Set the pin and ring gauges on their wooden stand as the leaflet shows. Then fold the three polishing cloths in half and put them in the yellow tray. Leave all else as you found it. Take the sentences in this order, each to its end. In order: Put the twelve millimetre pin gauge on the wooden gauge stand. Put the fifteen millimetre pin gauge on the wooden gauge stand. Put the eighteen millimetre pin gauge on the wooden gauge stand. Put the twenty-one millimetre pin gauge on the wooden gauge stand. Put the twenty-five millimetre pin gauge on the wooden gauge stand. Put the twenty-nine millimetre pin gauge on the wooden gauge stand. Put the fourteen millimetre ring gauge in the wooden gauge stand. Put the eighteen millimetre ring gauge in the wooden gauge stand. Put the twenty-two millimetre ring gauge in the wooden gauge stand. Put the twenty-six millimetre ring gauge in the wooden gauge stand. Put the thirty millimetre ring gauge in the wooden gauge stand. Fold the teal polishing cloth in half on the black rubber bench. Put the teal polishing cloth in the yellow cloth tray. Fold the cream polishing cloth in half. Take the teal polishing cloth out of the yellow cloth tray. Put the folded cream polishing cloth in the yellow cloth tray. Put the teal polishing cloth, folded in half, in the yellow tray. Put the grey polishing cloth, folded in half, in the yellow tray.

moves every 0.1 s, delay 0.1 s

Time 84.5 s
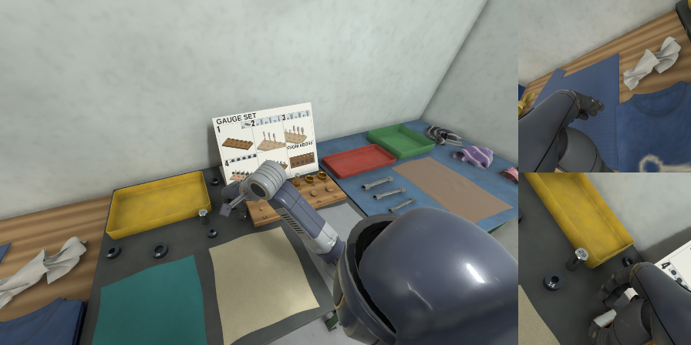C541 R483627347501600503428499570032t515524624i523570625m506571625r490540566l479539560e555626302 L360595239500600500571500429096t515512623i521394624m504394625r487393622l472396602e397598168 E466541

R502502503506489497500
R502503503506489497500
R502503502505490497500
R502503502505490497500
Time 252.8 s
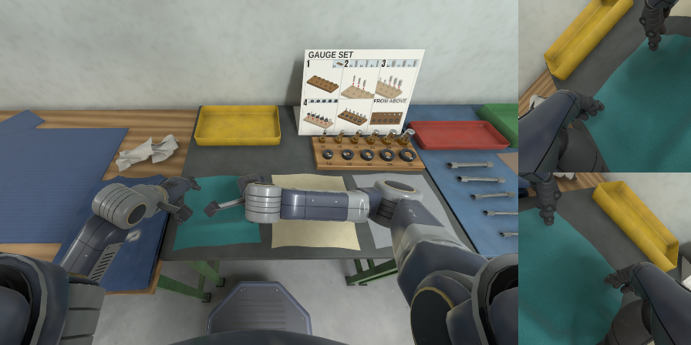C554 R492636319500600501478499598096t515488623i521604625m504607625r488606622l472604603e575601298 L447636318500600501474500403096t516512623i521394624m504393625r488394621l472395602e400616233 E500554

hold
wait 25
R501502499 L500502499
R501505499 L500504499
R502507499499500499500 L499507499e497497497
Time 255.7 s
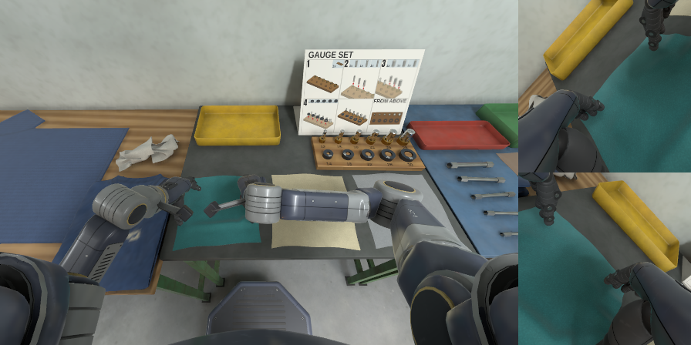C554 R492637319500600501478499598096t515488623i521604625m504607625r487607621l472603603e575602298 L447637318500600501474501403096t516512623i521394624m504393625r488394621l472395602e400616233 E500554

R502508499 L499509499499500500500e494494497
R501507499 L499508499e492493499
R501506499 L500506499e492493500
R501504499 L500504499e492493501
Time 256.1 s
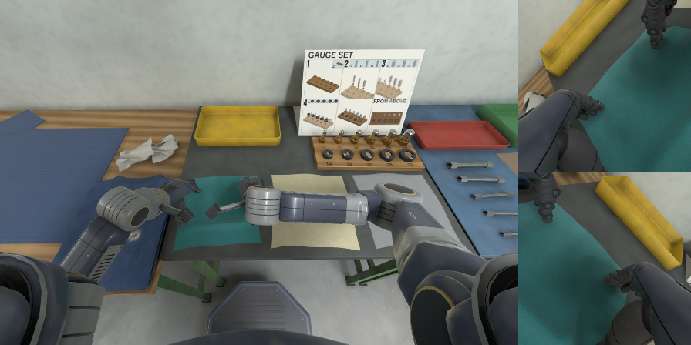C554 R492640319501600500478501597096t515488623i521604625m504607625r487607621l472603603e576603297 L447640318500600500474500403096t516512623i521394624m504393625r488394621l472395602e398613232 E500554

R501502499 L501502499e492493502
R501502499 L501502499e492493502
R501502499 L501502499e492493502
R501502499 L501502499e492492502
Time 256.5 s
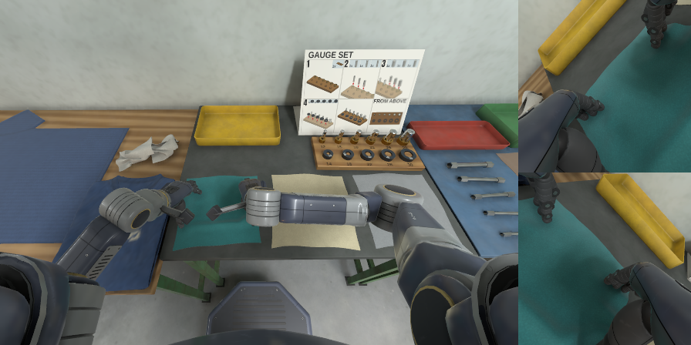C554 R492642319500600500478500598096t515488623i521604625m504607625r487607621l472603603e576603296 L447642318500600500474500403096t516512623i521394624m504393625r488394621l472395602e394610232 E500554

Le493493503
R500501499m500499501
L500501500m500501500
hold
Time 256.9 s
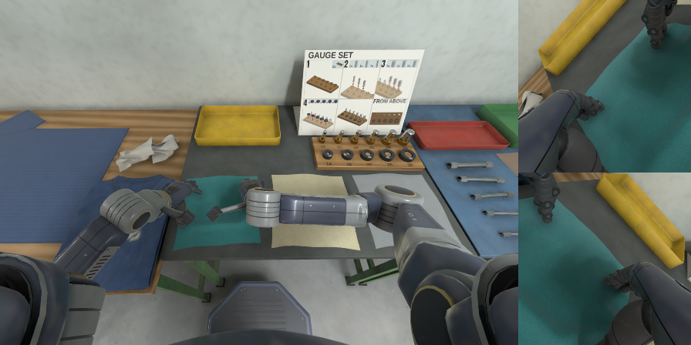C554 R492642320500600500478500598096t515488623i521604625m503607625r487607621l472603603e576603296 L447642318500600500474500403096t516512623i521394624m504393625r488394621l472395602e391608233 E500554

hold
Rm501500500
hold
hold
Rm501500501
hold
Lm500500501
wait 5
Rm501500500
hold
hold
Lm500499500
hold
hold
hold
hold
Rm500500499
hold
hold
hold
Ri500502499m501499501 L500502499m499499499e496497502
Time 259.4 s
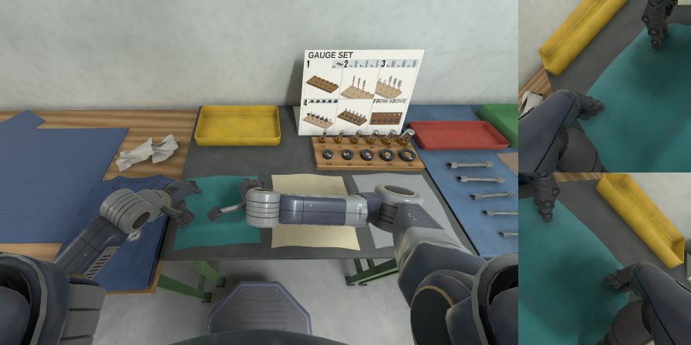C554 R492642320501600500478500598096t515488623i521604625m504607624r487607621l472603603e576603296 L447642318500600500474500404096t516512623i521394624m504394625r488394621l472395602e391608233 E500554

R500501499 Le493493504
R500502499 L500503499e492492505
Le493493504
Ri500504498m501499501 L500502499m500499501
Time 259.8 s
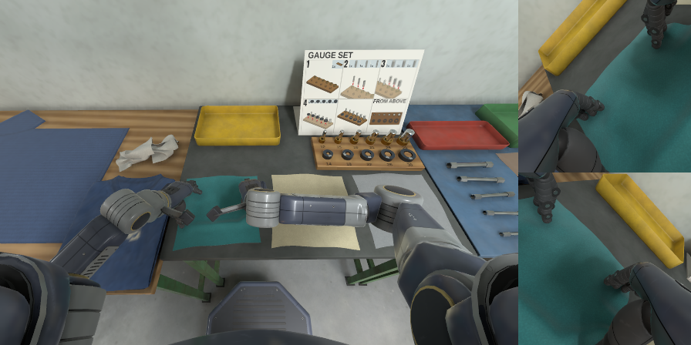C554 R492642320500600501478500598096t515488623i521602625m504606625r487607621l472603603e576603296 L447642318500600501474501404096t516512623i521394624m504393624r488394621l472395602e389605234 E500554

Ri500505498 Lm500500501
Ri500506498
Ri500505498 Lm500500501
Ri500503499m501499501
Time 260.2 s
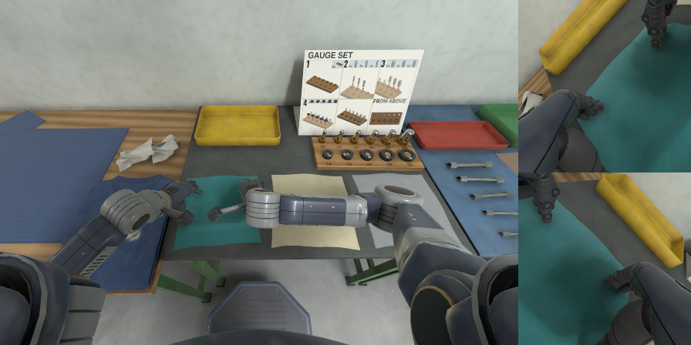C554 R492642320500600501478499598096t515488623i521604625m504607625r487607621l472603603e576604297 L447642319500600501474501404096t516512623i521394624m504393625r488394621l472395602e388604235 E500554

hold
Ri500499500
hold
Rm501499501
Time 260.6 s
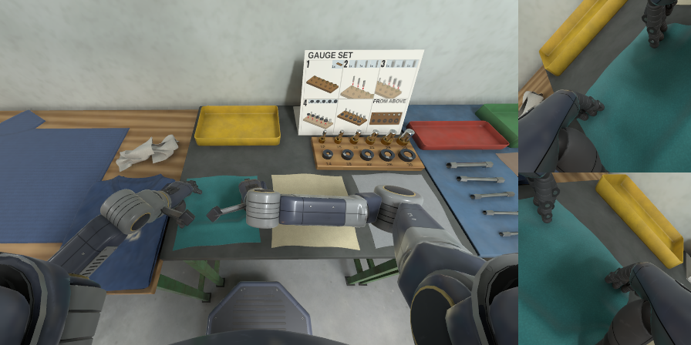C554 R492642320500600501478499598096t515488623i521606624m504607625r487607621l472603603e576604297 L447642319500600501474501404096t516512623i521394624m504394625r488394621l472395602e388604235 E500554

hold
Lm500500501
Rt500502500i500498501m500497500r500498500l500501500 Lt500498501i500502501m500502501r500501500l500501501
hold
Rt500506502i500494502m500499500r500494500l500497501 Lt500497501i500503501m500505501r500503500l500502501
R501502499t501515503i500489502m500495501r500491500l500494503 Lm500506501l500502501
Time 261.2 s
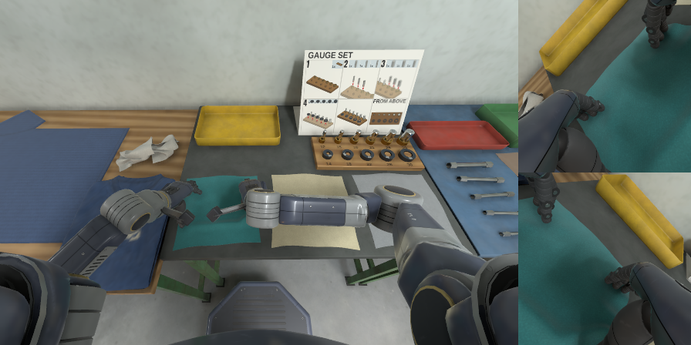C554 R492642320500600501478499598096t515490623i521605624m504606625r487605621l472603603e576604297 L447642319500600501474501404096t515511623i521396625m504394625r488395621l472396603e388604235 E500554

Rt501523503i500486502m501493501 Lt500496501i500503500m500506500r500504500l500502501
Rt501525503i500487502m501492502 Lm500505500
Rt500518501m500493501 Lt500494501i500501500m500501500r500504500l500502501
Rt500509500i500497500m500496500r500499500l500499501 Lt500483503i500506502m500505501r500504500l500503502
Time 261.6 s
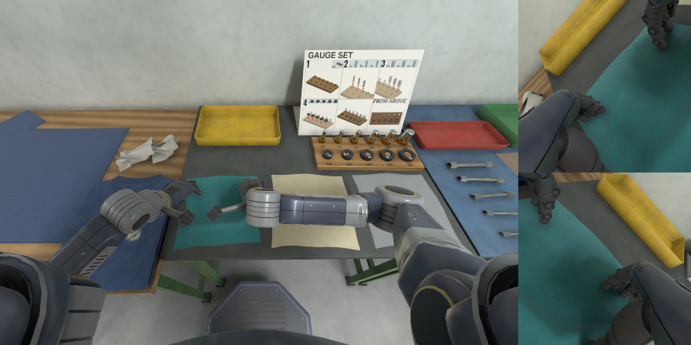C554 R492642320500600500478500598081t515502626i521593627m504604625r487597621l472598606e576603297 L447642319500600501474501404096t515510624i521400625m504395625r488399621l472399604e388604235 E500554

Rt500502500i500500499m500498500 Lt500475503i500511503m500508502l500503502
Rt500499500i500501499r500498500l501498501 Lt500480502i500509502m500507501
Rm500498500r500497500l501498501 Lt500484501m500506501
Rt500498499i500501500r500499500 Lt501476499i500512501m500507500
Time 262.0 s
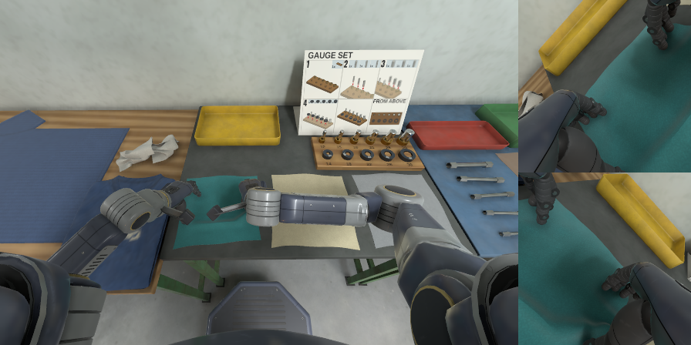C554 R492642320500600500478500598077t515505626i521592626m504601625r487596621l472597606e576603297 L447642319500600500474500404081t515497626i521404627m504398626r488402621l472402606e388604235 E500554

Rt500493498i500504499m500498500r500502500l500502499 Lt501471498i500515501m500508501r500501500l500501500
Rt500495499i500501499r500498500l500498501 Lt502464495i499518500m500510500r500502500l500502501
Rt500506500i500494500m500495500r500496500l500497501 Lt502472495m500508500r500504500l500503501
Rt501512501i500491501m500494501r500495500l500497501 Lt502481493i500520496m500516498r500509500l500506502
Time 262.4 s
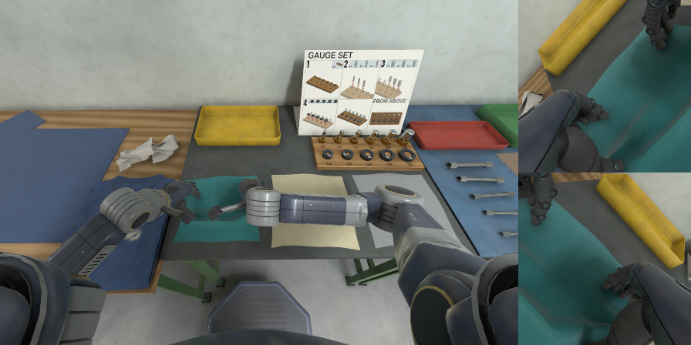C554 R492642320500600500478500598081t515501625i521594625m504600625r487595621l473595607e576603297 L447642319500600500474500404052t515477625i521412628m504406626r488403621l472405607e388604236 E500554

Rt501513501i500492501m500493501l500498501 Lt500497497i500517497m500512499r500509500l500507502
Rt500510500r500498500 Lt499513502i500506498m500503499r500504500l500502501
Rt500507500i500497500m500495500 Lt498532505i500490500m500490500r500496500l500497499
Rt500504500l500499501 Lt499538504i500484500m500486501r500493500l500494498
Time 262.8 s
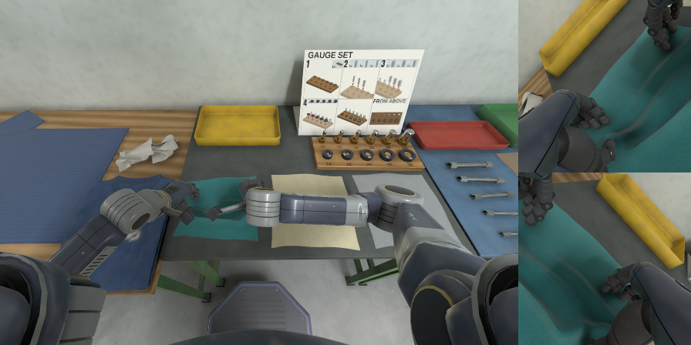C554 R492642320500600500478500597072t515506625i521588626m504598625r488590621l472592608e576603296 L447642319500600501474501404027t516463620i521422625m504420625r488412621l472411609e388604235 E500554

Rt500502500r500498500l500498501 Li500484500m500488501
Rt501500500i500499500r500497500l500498501 Lt500526499i500490499m500495500
L500504498499500500500t500524498i500498500
Rt500499500l500498500 Lt500519497
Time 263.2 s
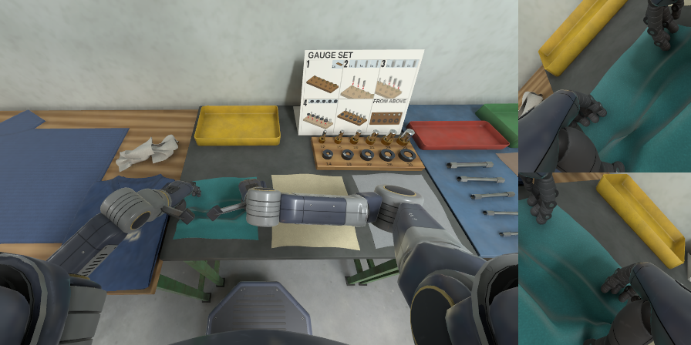C554 R492642320500600500478500597070t515506625i521587626m504595625r488588621l472590609e576603296 L447642319500600500474500404071t515492625i521405625m504407625r488406621l472405607e388604235 E500554

Ri500500499 Lt500510498
Rt500498499 Lt500498501m500500501r500501500
Ri500501500 Lt500488503i500503501m500502501r500506500l500505502
Ri500501500m500498500r500499500l499502499 Lt500480503i500507501m500504501
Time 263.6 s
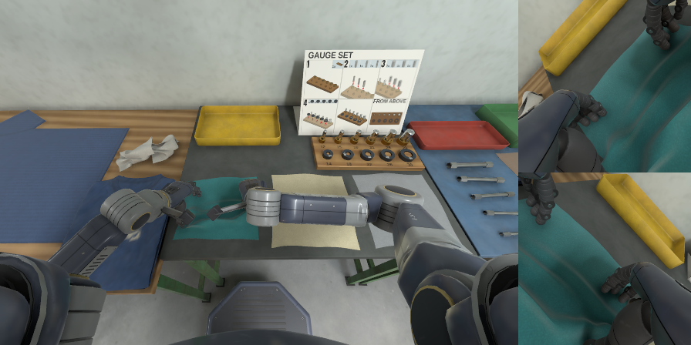C554 R492642320500600500478500597070t515506625i521587625m504595625r488587621l473585610e576603297 L447642319500600501474501404090t515510623i521405625m504406624r488406621l472405607e388604235 E500554

Rm500498501r500500501l499504499 Lt501469501i500513501m500508501
Rt500497500i500502500m500497501r500503500l499508498 Lt502457496i500520499m500512499
Rt500496500i500504500r500506500l499509497 Lt503458494i500520499m500513499r500501500
Rl500506498 Lt503468493i500516498m500510499r500506500l501505500
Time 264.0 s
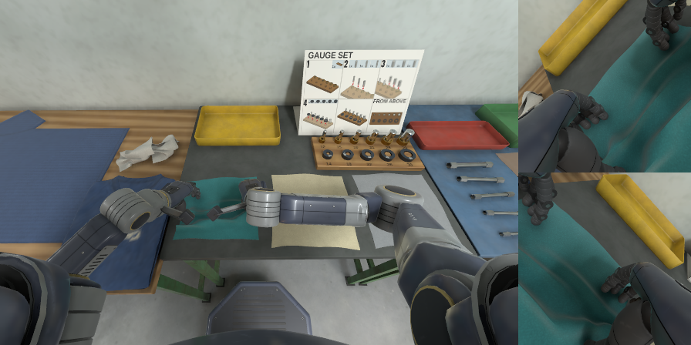C554 R492642320500600500478500597072t515505624i521588625m504595625r488587622l473588610e576603297 L447642318500600500474500404061t515489626i521415626m504413625r488411621l472410609e388604235 E500554

Rm499496500l500503499 Lt501486495i500518497m500516499r500514500l501514500
Rt500499500i500499500r500499500l500499500 Lt499501500i500515498r499515500l500516500
Rt500501500i500499500m499499500l500499500 Lt499509503i500509499m500505500r500510501l499509501
Rt500506500i500497500m500498500r500495500l500496501 Lt498524506i499494501m500489502r500495501l499494501
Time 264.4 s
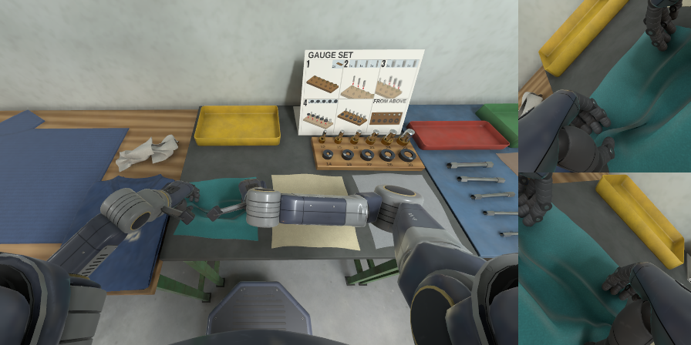C555 R492642320500600501478500597075t515503624i521591625m504594625r488592622l472593608e576603296 L447642319501600501474501404014t517458619i521427625m504431624r488424621l473423609e388604235 E500554

R501503498t501511500i500495500m500496500 Lt499533504i500484500m500480502r500485500l500484499
Rt501512500i500494500r500496500l500496501 Lt499529502i500483500m500482501l501487499
Rt501509500i500496500r500497500 Lt500524500i500483499m500487500r500490499
Rt501506500m500495501r500497500l500497500 Lt500521499i500493499m500491499l501497499
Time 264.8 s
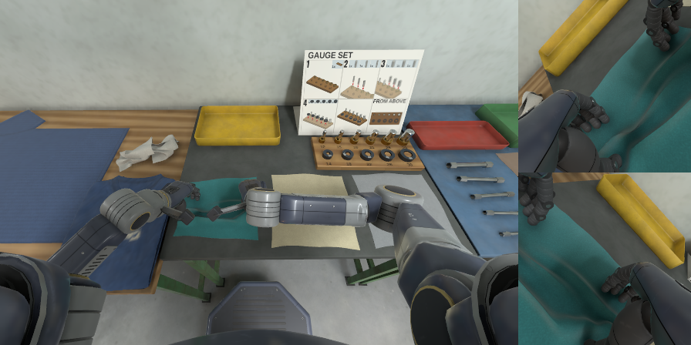C554 R492642320500600500478500597069t515507624i521588625m504594624r488587622l472589609e576603297 L447642319501600501474501404052t515482624i521415626m504416625r487414622l472411609e388604235 E500554

Rt500504500r500497500l500497500 Lt500519499i500499500m500493500l500498499
Rt500503500 Lt500516498m500493500
Rr500498500 L499503498t500512499i500502501
Rt500502500l500499500 Lt500502500m500496501r500501500
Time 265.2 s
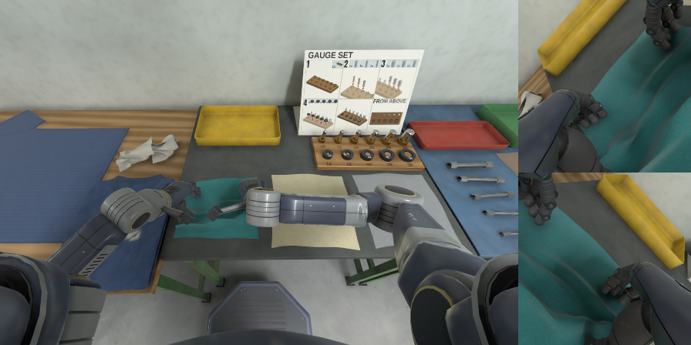C554 R492642320500600500478500597065t515509624i521585625m504593625r488584622l472585609e576603297 L447642318500600500474500404078t515502624i521408625m504410624r487410621l473409608e388604235 E500554

Lt500485502i500507501m500503501r500506500l500505501
Rt500501500 Lt501470501i499514500m500507501
Lt502458497i499521499m500511500
Rt500500501i500501500r500502500l500503500 Lt503455493i499523498m500513499r500502500l500502500
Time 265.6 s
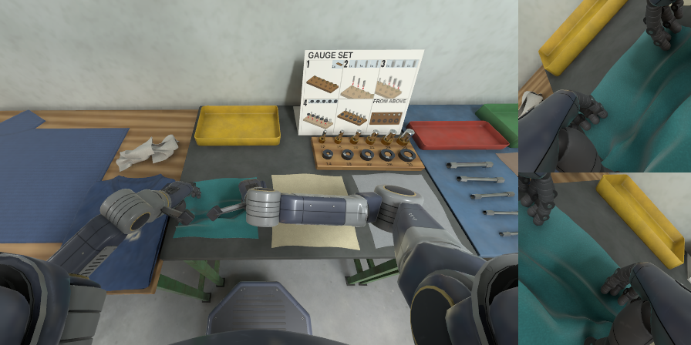C554 R492642320500600500478500597065t515508624i521585625m504592625r488582622l472584609e576603297 L447642319500600501474501404072t515498625i521411626m504411625r488414621l472412609e388604235 E500554

Rt500499500m500494500r500503500l501501501 Lt503460490i500520497m500514498r500506500l500506500
Rr500504500l501503500 Li500516496m500516498r500514500l500514500
Rt500503500i500498500m500499500r500499500l500499500 Lt500499500i500512498r500518500l500517500
Rt501510500i500494500m500499501 Lt498512505i500505500m500507501r500515500l500514500
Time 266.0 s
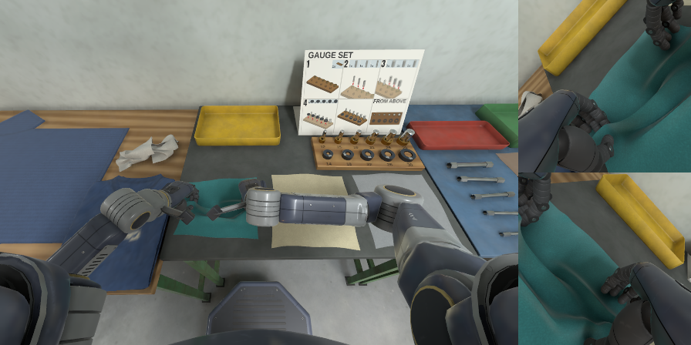C554 R492642320500600500478500597066t515507624i521586625m505591625r488585622l473586610e576603296 L447642318500600500474500404007t518453617i521433624m504428623r487422622l472420609e388604235 E500554

Rt501516499i500492500m500497500 Lt498514506r500510500l500509500
Rt501517499i500492500m500495500l500499500 Li500500501m500502501r500506500l500506500
Rt501523497i499489499m500491500r500497500l500497500 Lt499509502i500496501m500499501r500499500l500499501
Rt501516498i500491499m500492500r500495500l500496500 Lt499515502i500487502m500490502r500488501l500490501
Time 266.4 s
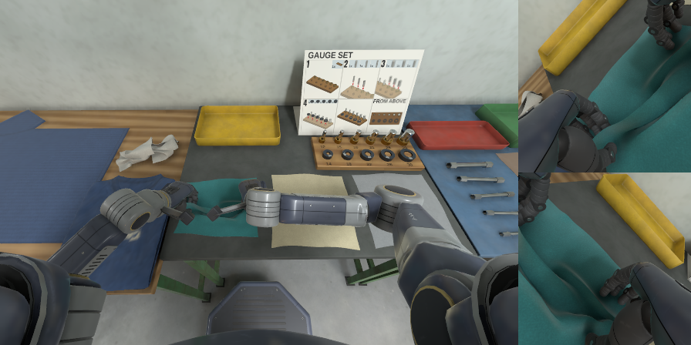C554 R492642320500600500478500597055t515515624i521580625m505590625r488583622l472585609e576603297 L447642319500600500474500404015t516465622i521438624m504434624r487438622l472436609e388604235 E500554

Rt500507499m500493500r500493500l500494500 Lt499522502i500480502m500483502r500479500l500482501
Rt500498501i500496500m499493500r500493500l500493500 Lt500522501i500479501m500482501l500485500
Rt499495501r500494500l500494500 Lt500520500i501480500m499483500r500489499l501489499
Rt499495501i500499500 Lt500515500i501484500m499487500l501494499
